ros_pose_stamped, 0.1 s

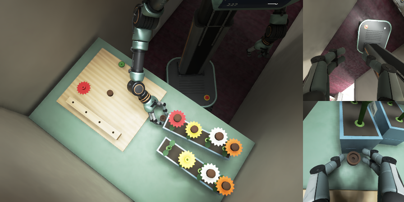R 416 -292 22, 51 57 -65, 83 -53 19, 42, tips 0 -30 145, 12 29 147, -12 29 147. L 54 254 12, 0 3 -100, 1 -100 -3, 39, tips 0 29 145, 12 -28 147, -12 -28 147. Base. Camera 626 -365 1168, -25 1 -97, 2 100 1
right_pose: {position: {x: 0.4161, y: -0.2919, z: 0.0221}, orientation: {x: -0.775, y: -0.471, z: -0.403, w: 0.122}}
right_gripper: {position: 0.0415}
right_thumb: {thumb_x: 0.0000, thumb_y: -0.0300, thumb_z: 0.1455}
right_index: {index_x: 0.0115, index_y: 0.0285, index_z: 0.1468}
right_middle: {middle_x: -0.0115, middle_y: 0.0286, middle_z: 0.1466}
left_pose: {position: {x: 0.0543, y: 0.2538, z: 0.0118}, orientation: {x: -1.000, y: -0.006, z: -0.002, w: 0.014}}
left_gripper: {position: 0.0395}
left_thumb: {thumb_x: 0.0000, thumb_y: 0.0288, thumb_z: 0.1454}
left_index: {index_x: 0.0115, index_y: -0.0278, index_z: 0.1467}
left_middle: {middle_x: -0.0115, middle_y: -0.0278, middle_z: 0.1467}
base: {forward: 0.0000, left: 0.0000, turn_left: 0.000}

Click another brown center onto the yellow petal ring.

right_pose: {position: {x: 0.4161, y: -0.2920, z: 0.0221}, orientation: {x: -0.775, y: -0.471, z: -0.403, w: 0.121}}
right_gripper: {position: 0.0355}
right_thumb: {thumb_x: 0.0000, thumb_y: -0.0260, thumb_z: 0.1455}
right_index: {index_x: 0.0115, index_y: 0.0235, index_z: 0.1468}
right_middle: {middle_x: -0.0115, middle_y: 0.0246, middle_z: 0.1466}
left_gripper: {position: 0.0397}
left_thumb: {thumb_x: 0.0000, thumb_y: 0.0294, thumb_z: 0.1461}
left_index: {index_x: 0.0115, index_y: -0.0280, index_z: 0.1470}
left_middle: {middle_x: -0.0115, middle_y: -0.0280, middle_z: 0.1470}
